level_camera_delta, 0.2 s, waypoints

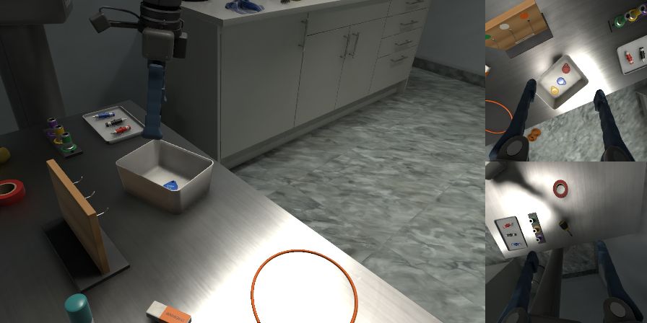R -547 219 708, 0 100 0, -78 0 -62, 124. L -150 316 620, -14 99 -2, -12 0 99, 124. Camera 483, 2 56 83, 100 -4 0

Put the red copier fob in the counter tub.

done
